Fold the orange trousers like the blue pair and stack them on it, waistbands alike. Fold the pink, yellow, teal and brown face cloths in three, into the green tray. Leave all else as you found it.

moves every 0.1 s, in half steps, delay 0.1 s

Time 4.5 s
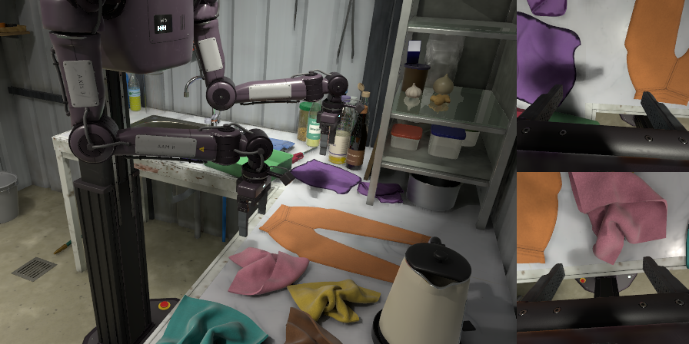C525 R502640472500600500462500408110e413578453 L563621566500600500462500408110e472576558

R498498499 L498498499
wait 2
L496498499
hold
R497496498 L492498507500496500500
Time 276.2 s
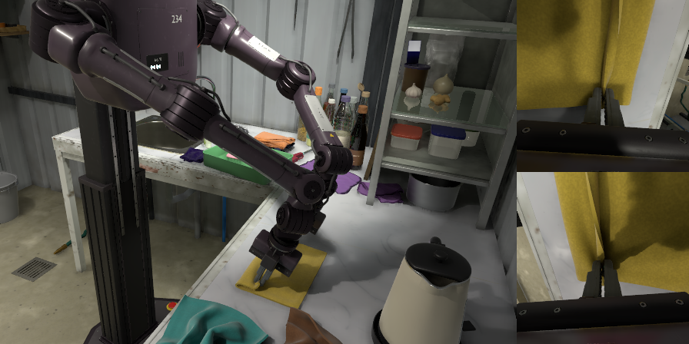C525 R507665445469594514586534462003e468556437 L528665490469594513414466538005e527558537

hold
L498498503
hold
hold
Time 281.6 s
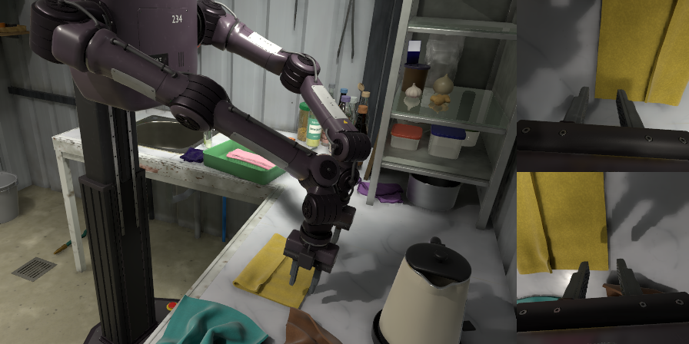C525 R532659434490599504591510460037e470554445 L551658476491599504409490540038e529553532

R492534501e500540500 L497534500e496538489
R493534499e500540500 L497536500e497540490
R493524499e500532500 L497526500500500500500e497532490
R493508499
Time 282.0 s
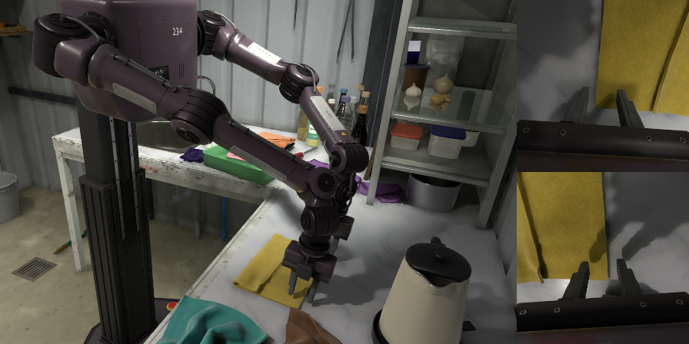C525 R532666434490599504591511460037e470562445 L551666476490599504409490540038e529561532

hold
L496498502
hold
hold
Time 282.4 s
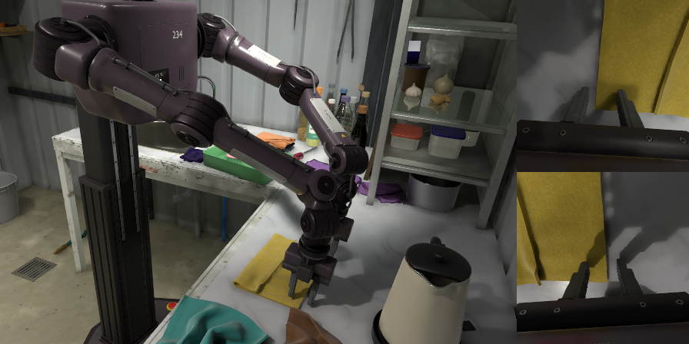C525 R532667434490599504591510460037e470562445 L551666476491599504409490540038e529561532

R490504500 L498508499
R489510501501500498500 L497514500
R489506501e499504494 L497510500
Re499500494
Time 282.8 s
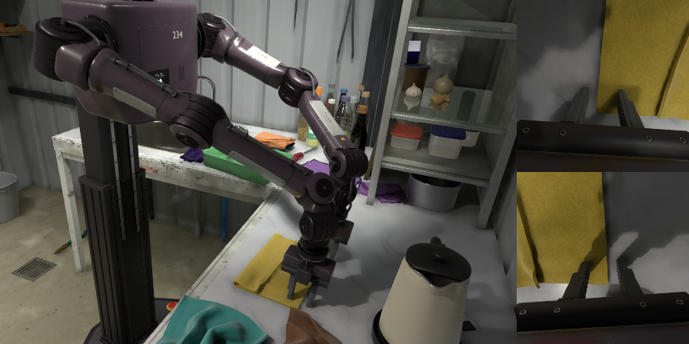C525 R532668434491599504591510460038e470563444 L551668476491599504409490540037e528562531

hold
hold
R493498499500500500497 L496502502502500501497
Re501498496
